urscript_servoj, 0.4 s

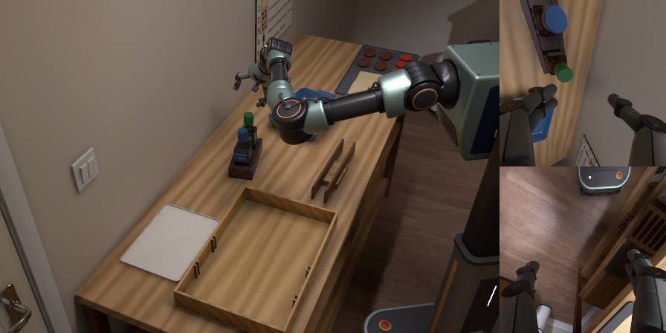R joints 26 -7 90 -7 -115 -90, 535 -195 121, 0 0 -100, 0 100 0, 126, tips 0 -75 146, 12 74 147, -12 74 147. L joints 7 70 98 49 -78 -110, 523 602 257, 40 32 -86, 37 80 47, 75, tips 0 46 145, 12 -46 146, -12 -45 146. Torso joints 832. Base. Camera -1052 822 1229, 77 -11 -63, -14 -99 0
servoj([0.4491, -0.1182, 1.5663, -0.1183, -2.0138, -1.5702]) # right
rq_move(0) # right
set_thumb([0.000, -0.075, 0.146]) # right
set_index([0.012, 0.074, 0.147]) # right
set_middle([-0.012, 0.074, 0.147]) # right
servoj([0.1182, 1.2288, 1.7119, 0.8573, -1.3595, -1.9138]) # left
rq_move(104) # left
set_thumb([0.000, 0.046, 0.145]) # left
set_index([0.012, -0.046, 0.146]) # left
set_middle([-0.012, -0.045, 0.146]) # left
set_torso([0.832])
set_base([0.000, 0.000, 0.0000])

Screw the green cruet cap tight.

halt
